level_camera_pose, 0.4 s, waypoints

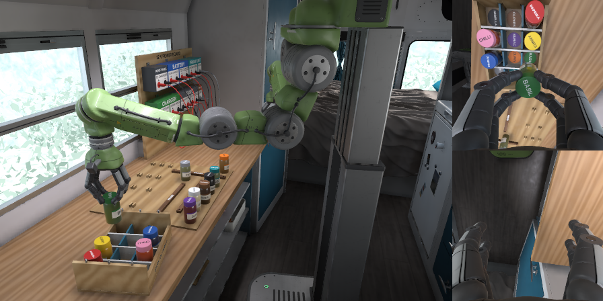R 252 464 1634, 0 100 0, -99 0 12, 126, tips 18 -74 147, 18 74 147, -18 74 147, -18 -74 147. L -318 445 783, 1 100 0, -100 1 5, 17, tips 19 17 146, 18 -16 146, -18 -16 146, -18 18 146. Base. Camera 634, 0 37 93, 100 0 0
R563616658500600500401500512126t500500500i500500500m500500500r500500500 L421611446501600500400501505017t500500500i500500500m500500500r500500500 B500500500

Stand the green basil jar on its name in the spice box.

L419612443500600500400500507002t500483493i500526488m500524489r500476489
